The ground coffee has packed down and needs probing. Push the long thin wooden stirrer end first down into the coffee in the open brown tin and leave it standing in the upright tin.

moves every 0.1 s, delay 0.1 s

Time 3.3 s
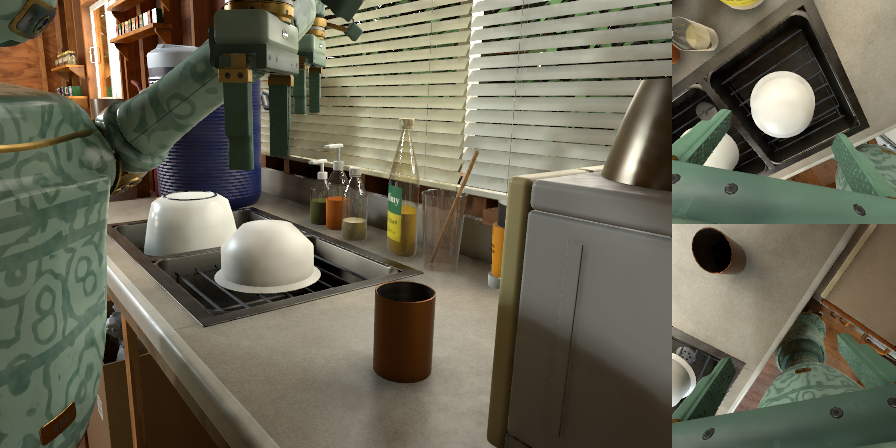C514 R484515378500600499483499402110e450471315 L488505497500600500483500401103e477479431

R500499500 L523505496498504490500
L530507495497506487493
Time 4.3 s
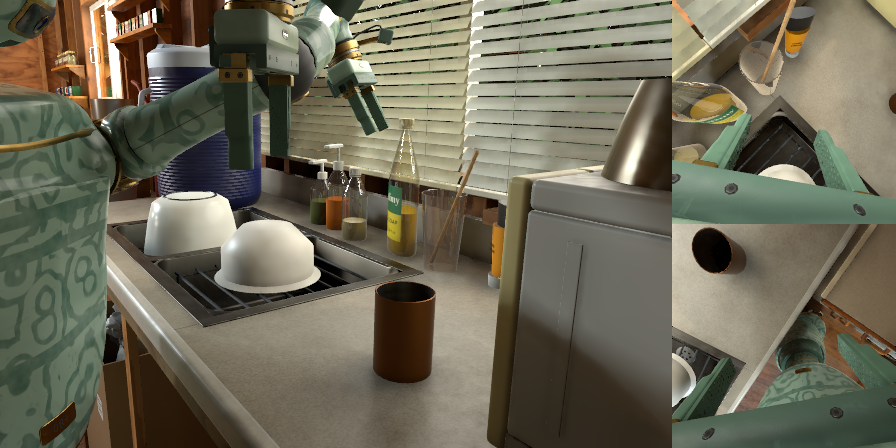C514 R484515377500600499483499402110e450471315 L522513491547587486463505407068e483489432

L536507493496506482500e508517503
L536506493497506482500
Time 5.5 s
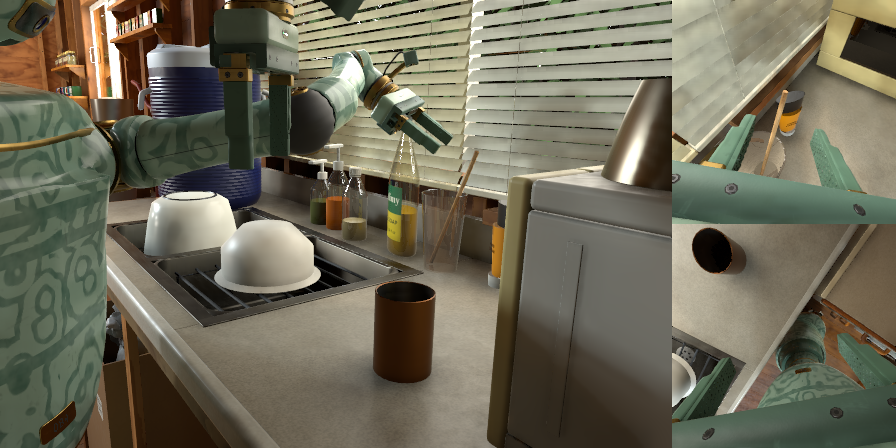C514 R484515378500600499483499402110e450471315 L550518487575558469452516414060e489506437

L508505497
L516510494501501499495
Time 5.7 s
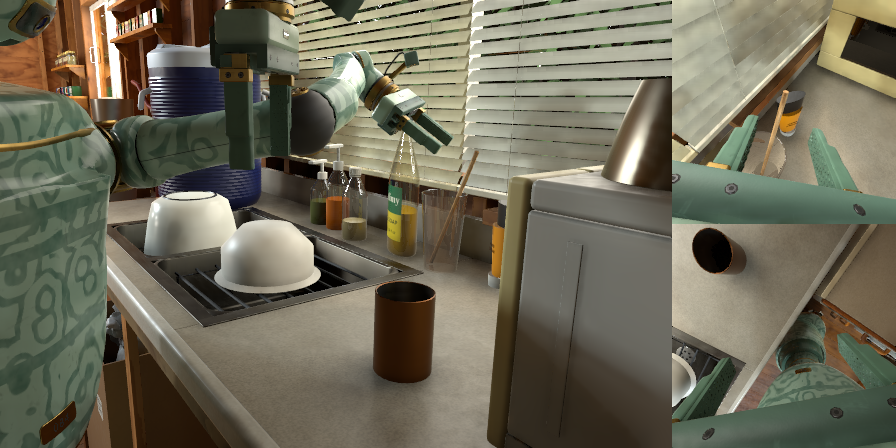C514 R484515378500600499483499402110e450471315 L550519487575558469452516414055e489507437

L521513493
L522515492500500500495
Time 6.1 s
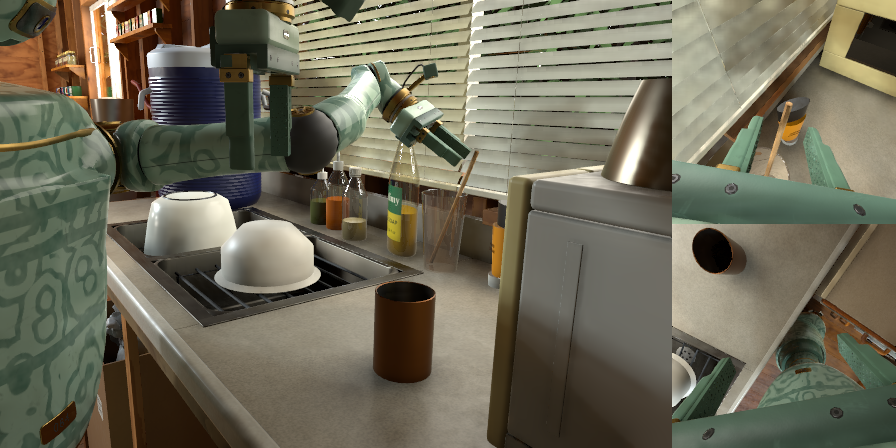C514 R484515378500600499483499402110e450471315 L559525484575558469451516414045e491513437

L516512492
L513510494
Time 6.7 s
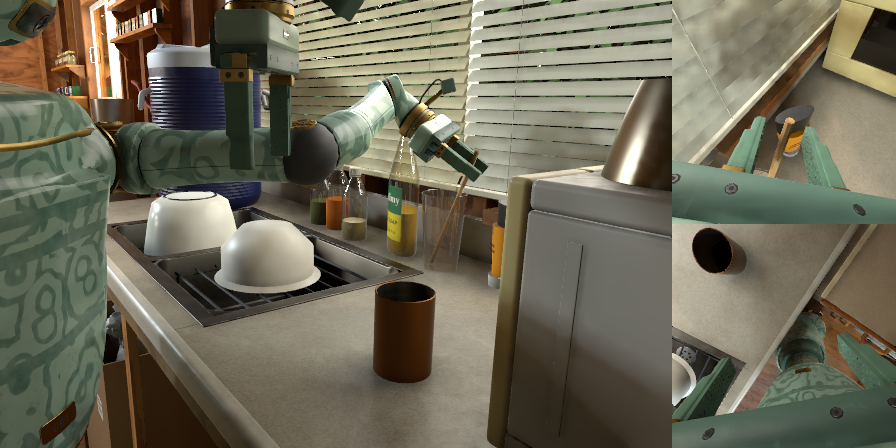C514 R484515378500600499483499402110e450471315 L566530481575558469452517414040e491518437

hold
hold
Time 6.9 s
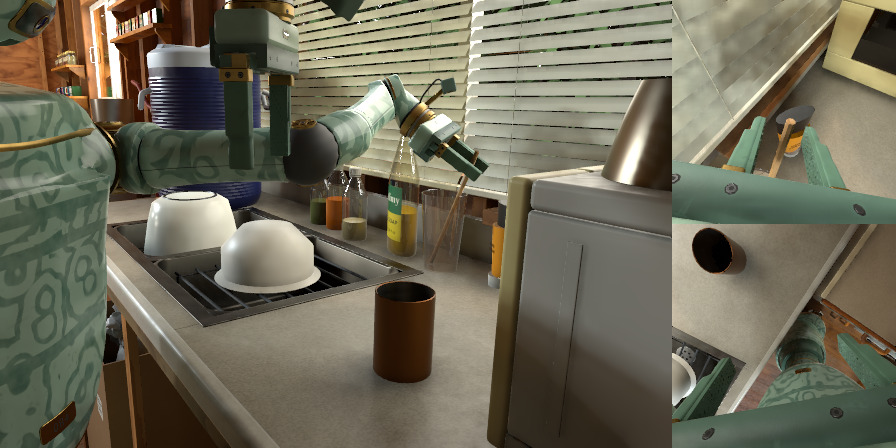C514 R484515378500600499483499402110e450471315 L566530481576558469452517414040e491517437

hold
L498499500
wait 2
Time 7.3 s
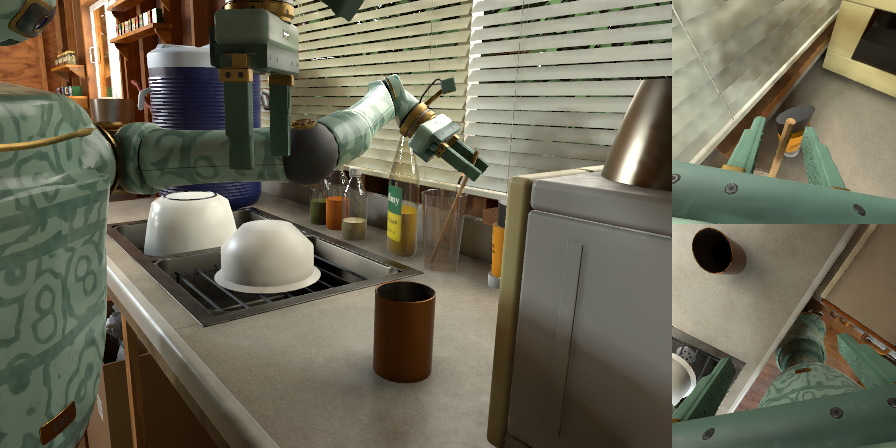C514 R484515378500600499483499402110e450471315 L566530481576558469452517414040e491517437

L499499500500500500460
hold
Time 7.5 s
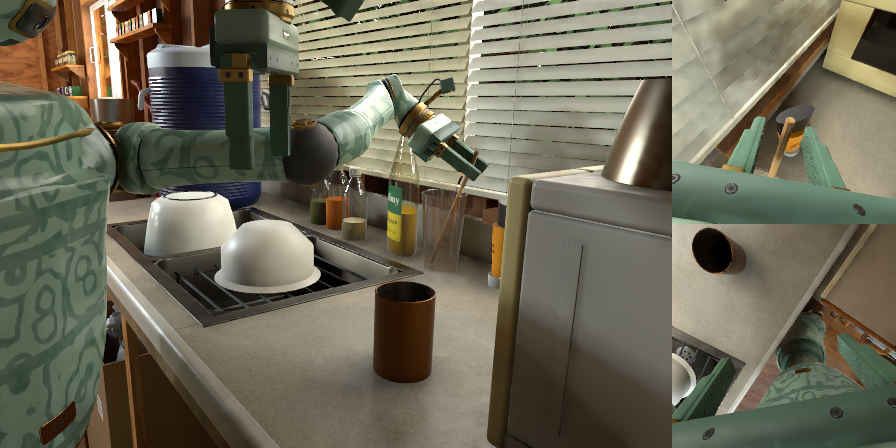C514 R484515378500600499483499402110e450471315 L566530481576558469452517414040e491517437

hold
hold
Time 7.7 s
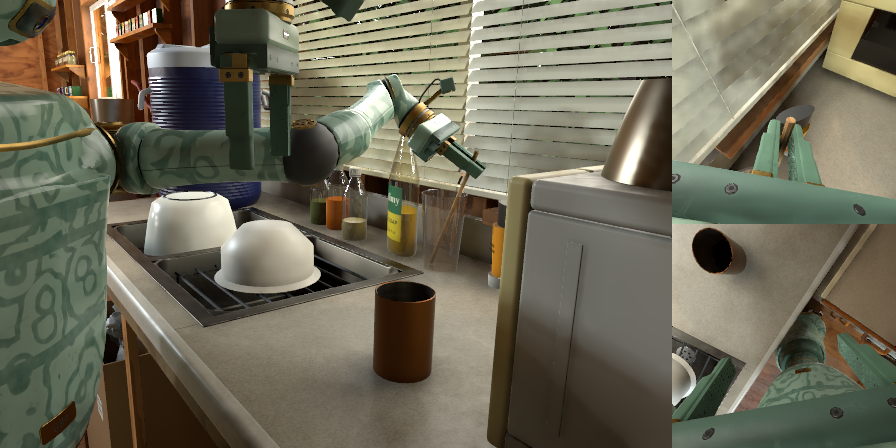C514 R484515378500600499483499402110e450471315 L566530481576558469452517414007e491517437

hold
L498491501499500499500
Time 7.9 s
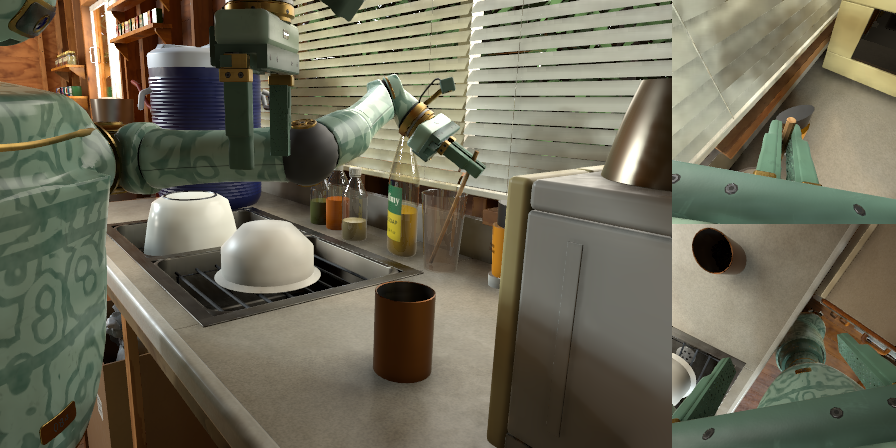C514 R484515378500600499483499402110e450471315 L566530481576558469452517414007e491517437

L497479503497500498500
L494465507494500496500
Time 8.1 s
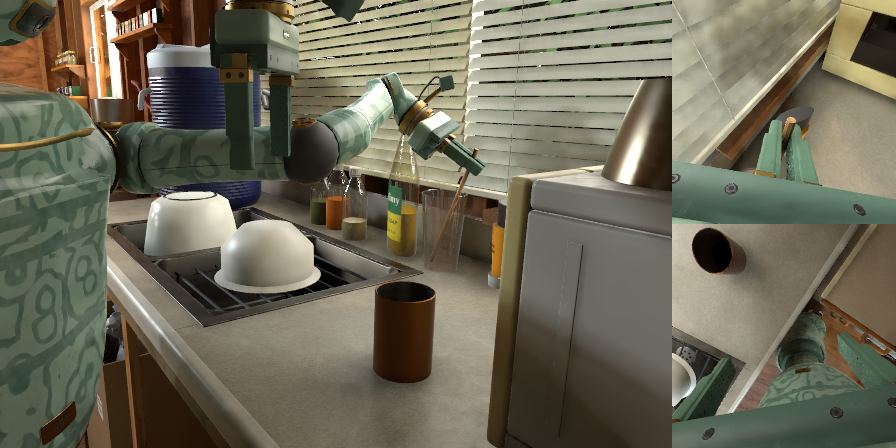C514 R484515378500600499483499402110e450471315 L566527482576557468452517414007e491517437

L492455509492500495500
L492449510492500494500
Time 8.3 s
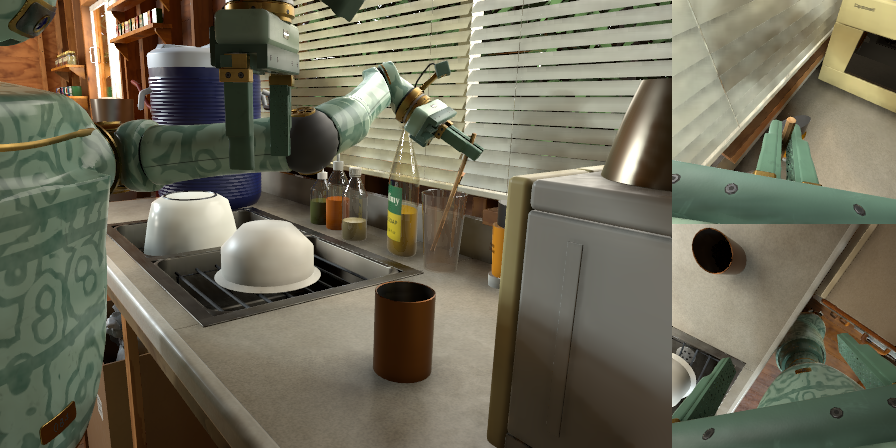C514 R484515377500600499483499402110e450471315 L564520483578553466452514413007e491513439

L492447510492500493500
L491447510491500493500
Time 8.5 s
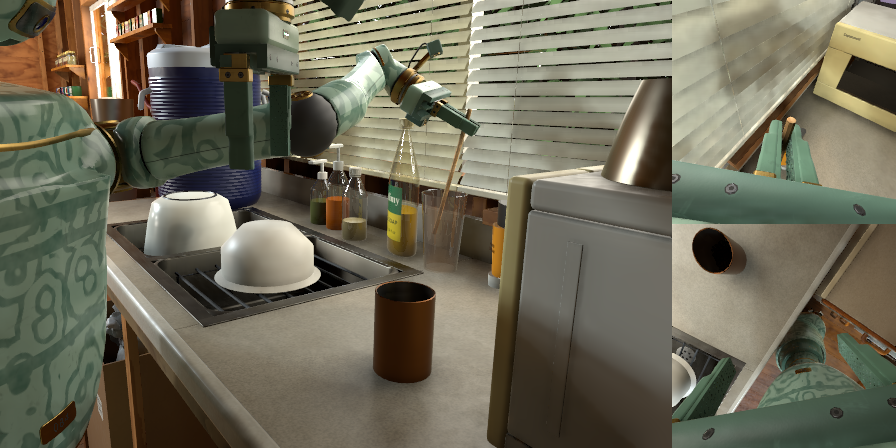C514 R484515378500600499483499402110e450471315 L563509485580547463453511413007e490508442

L491447511491500493500
L491447510491501493500
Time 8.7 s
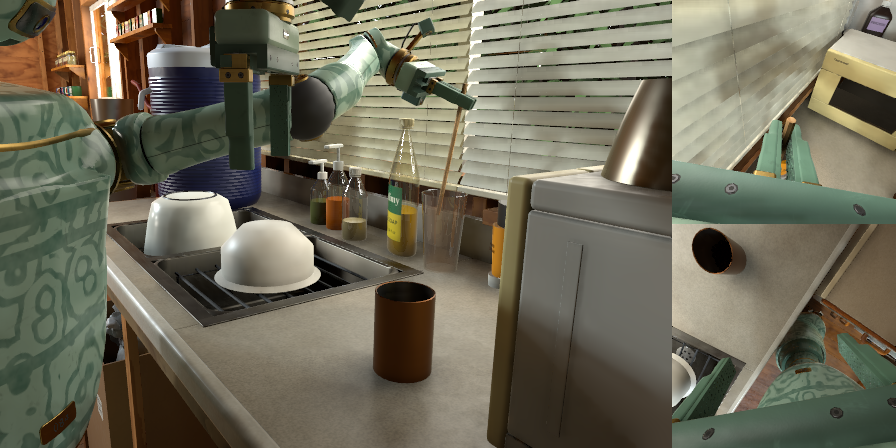C514 R484515378500600499483499402110e450471315 L561498487582541460453507412007e489502446

L490447508491501493500
L487454494492505495500
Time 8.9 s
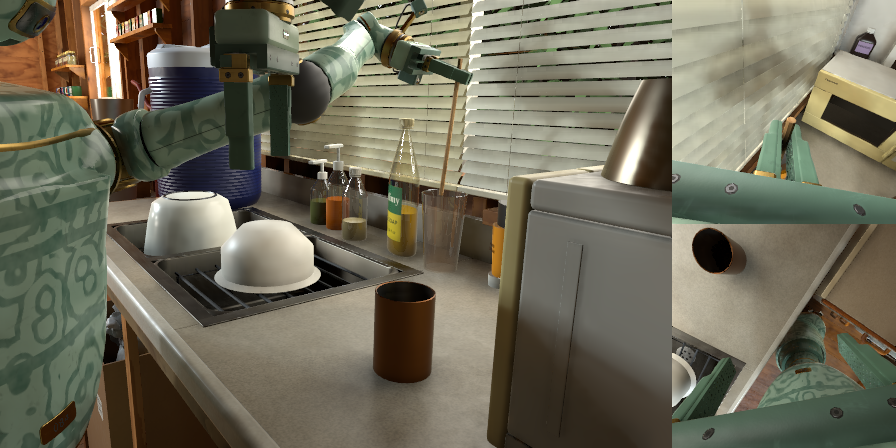C514 R484515378500600499483499402110e450471315 L559487489584534457453504412007e488496450

L483466473494511496500
L481480456497515497500e493484481
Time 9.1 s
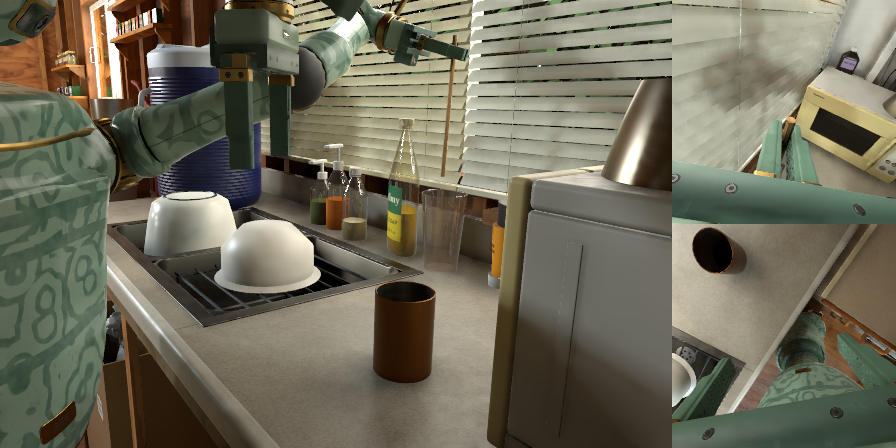C514 R484515378500600499483499402110e450471315 L556478487583529451449501414007e486491452

L481492447499518499500e486474472
L480499443501520500500e478463472
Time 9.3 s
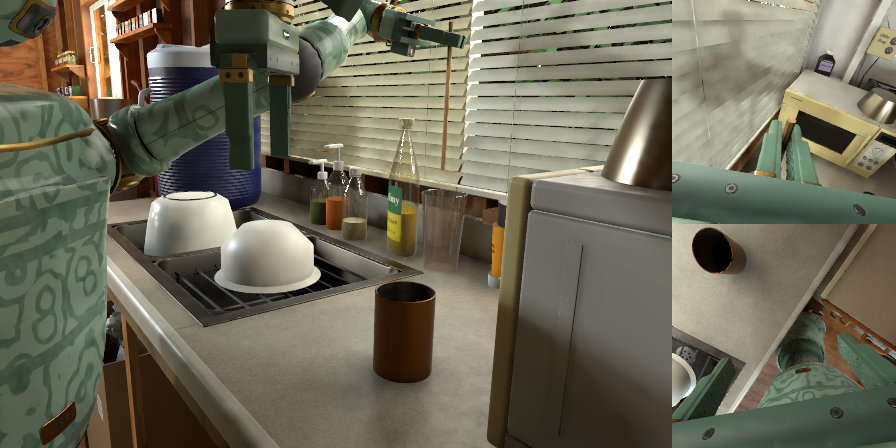C514 R484515378500600499483499402110e450471315 L553475477577526442440501420007e484488448

L479501442502520501500e471458475
L478502442502520501500e467460479
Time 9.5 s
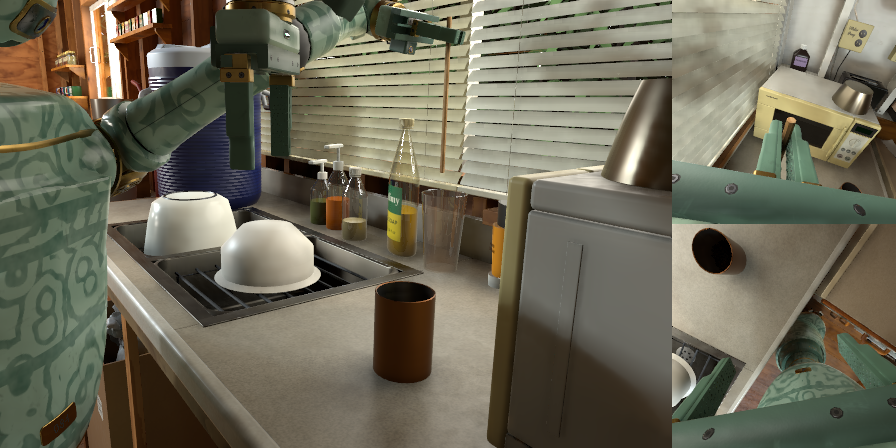C514 R484515378500600499483499402110e450471315 L549475465568525432429501430007e480481442

L478502442502520501500e467464486
L478502442503520501500e472473488
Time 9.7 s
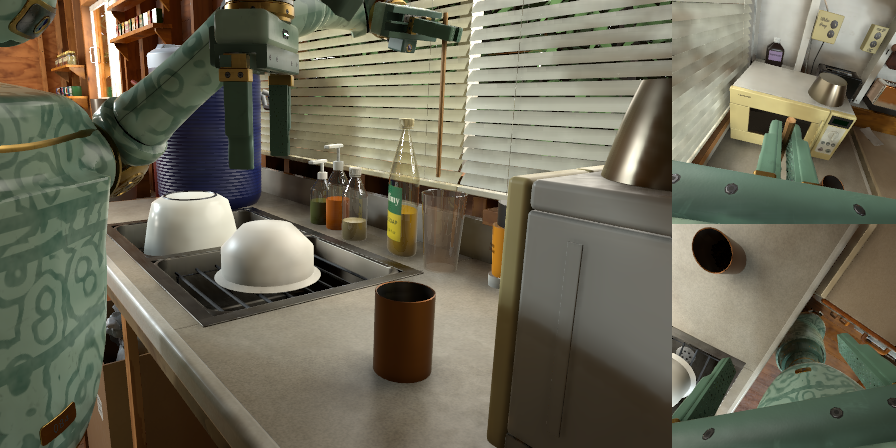C514 R484515378500600499483499402110e450471315 L545475453558526423420501440007e474472437

L478502443503520501500e479482487
L478502444502520501500e484489487
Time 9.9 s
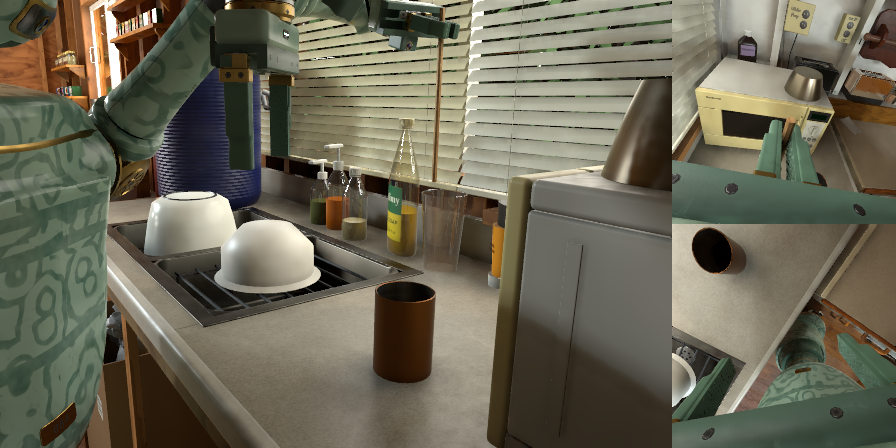C514 R484515378500600499483499402110e450471315 L541476441546528416412502452007e467467434

L479502444501520501500e487493487
L479503444501520501500e489495487
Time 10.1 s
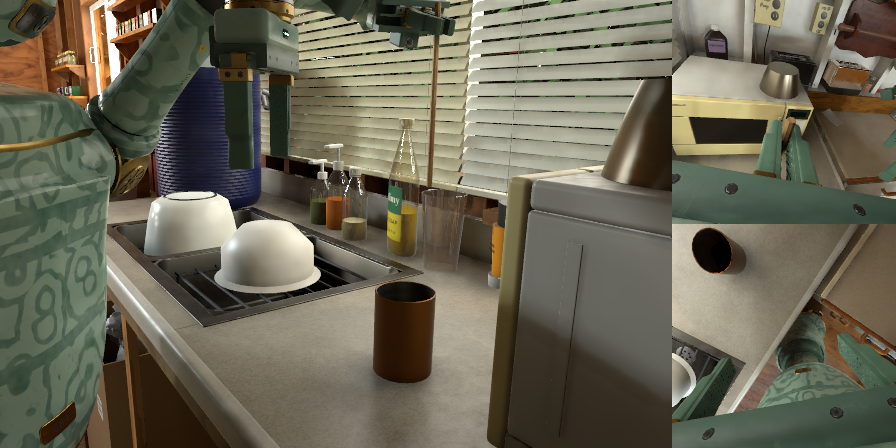C514 R484515377500600499483499402110e450471315 L536476429534529410406502465007e464464431

L479503445501520501500
L478502446501520501500
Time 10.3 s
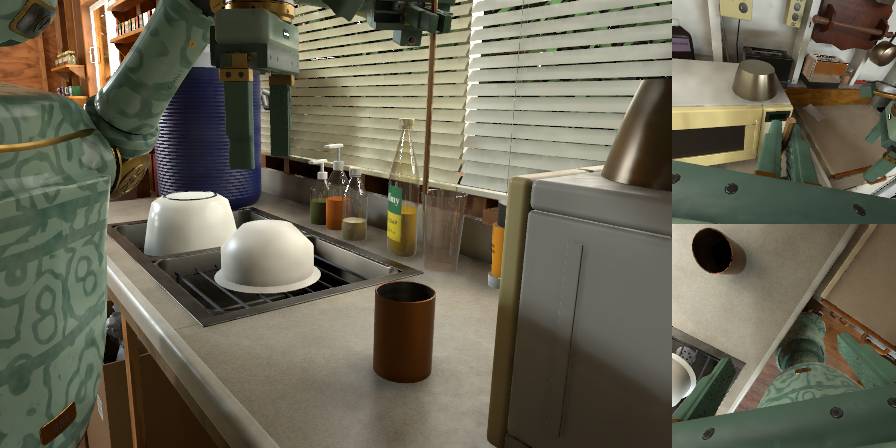C514 R484515378500600499483499402110e450471315 L532477417520529407402501479007e461463428

L478502446501519501500
L479504447501519501500
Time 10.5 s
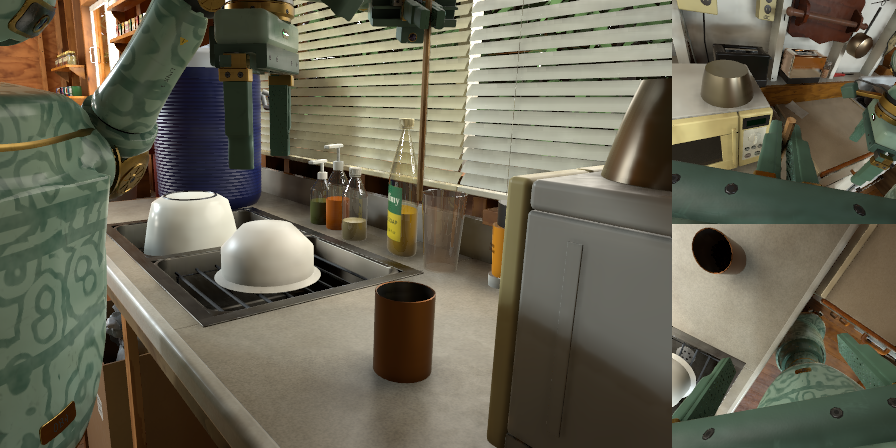C514 R484515378500600499483499402110e450471315 L528477406507530405400501493007e460462425

L479506448501519500500
L482514457501516500500
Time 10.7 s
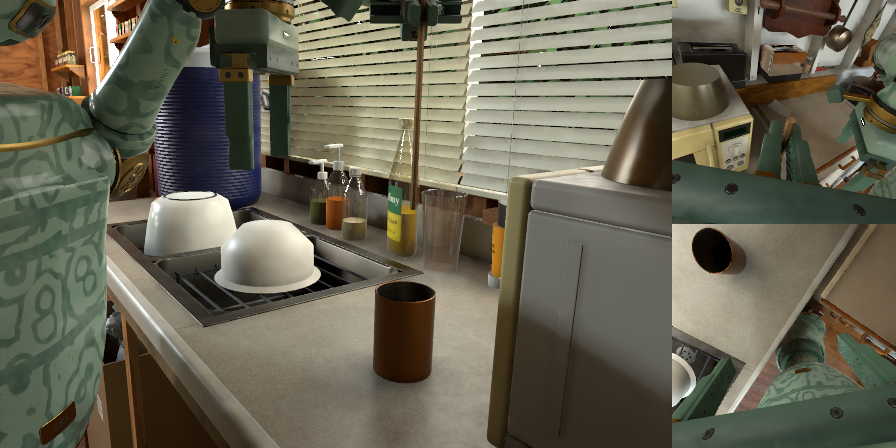C514 R484515377500600499483499402110e450471315 L524478394493531405400501507007e459463422

L487526470500511501500
L493532484500507501500
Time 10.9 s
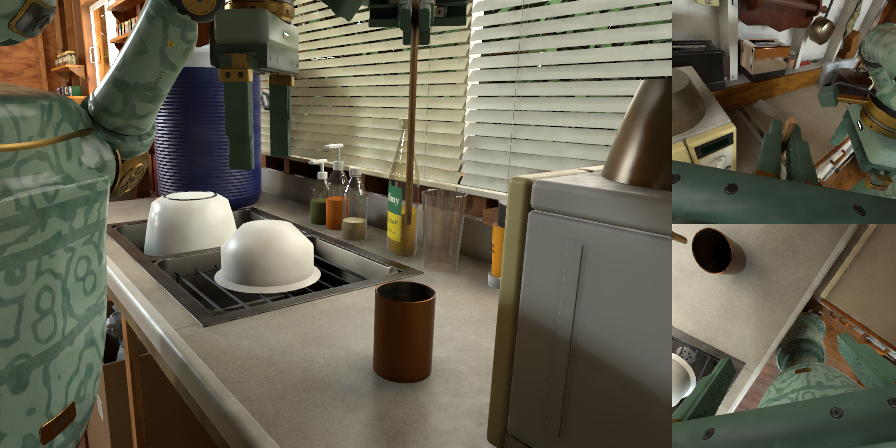C514 R484515377500600499483499402110e450471315 L520481386483532407402501518007e459464420

L498530495500503500500
L500520500
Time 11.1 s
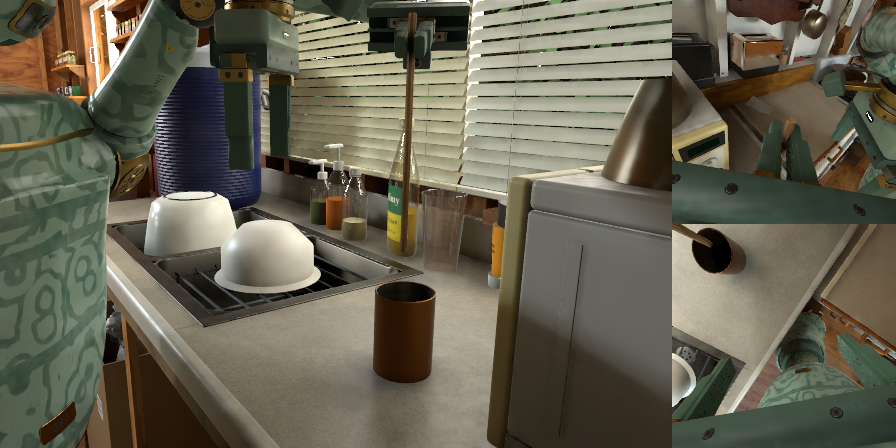C514 R484515377500600499483499402110e450471315 L519488383479531407402500522007e460466418

L499508501
hold
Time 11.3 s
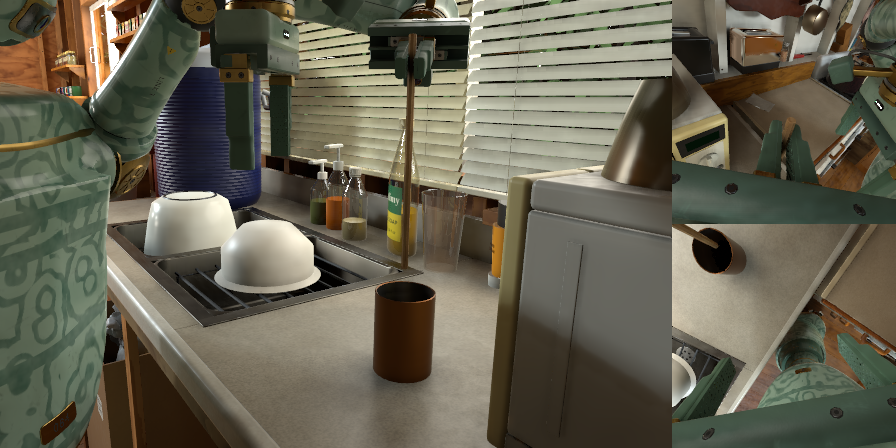C514 R484515378500600499483499402110e450471315 L520492383479531407402500522007e461467417

hold
L500502501
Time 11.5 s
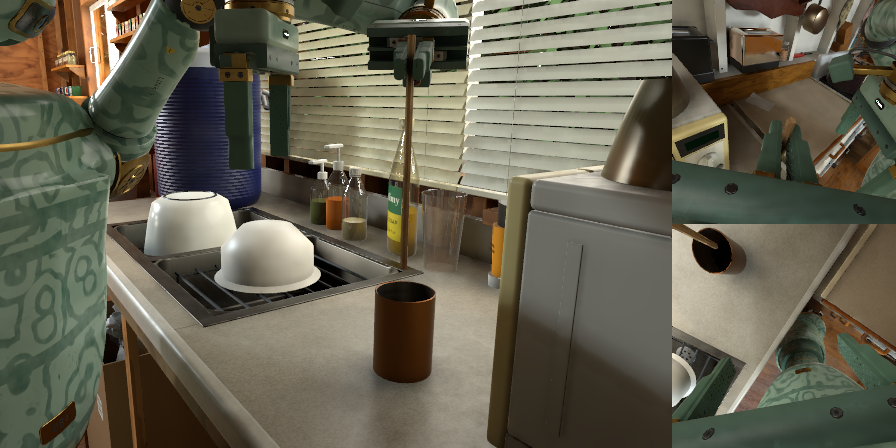C514 R484515377500600499483499402110e450471315 L519492383479531407402500522007e461467417

L500512501
L500523502
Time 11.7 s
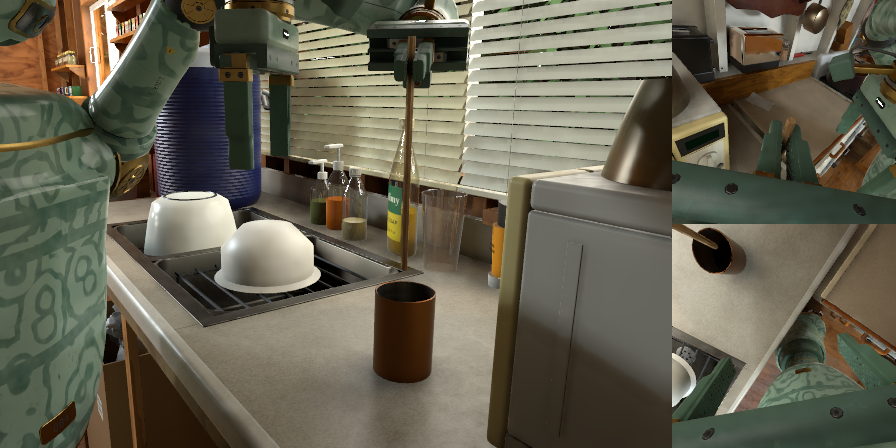C514 R484515377500600499483499402110e450471315 L520493383479531407402500522007e461467417

L500533503
L500538503501500500500
